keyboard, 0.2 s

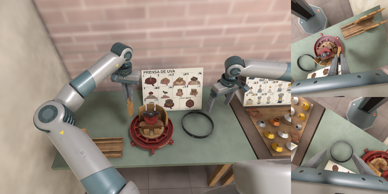R 358 676 575, 0 100 0, -93 0 -38, 108. L -111 594 578, 0 100 -1, -97 0 22, 9. Base. Camera 925, -3 71 70, 100 5 0

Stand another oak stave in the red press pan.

L> d9 f33 w7 e1 x9
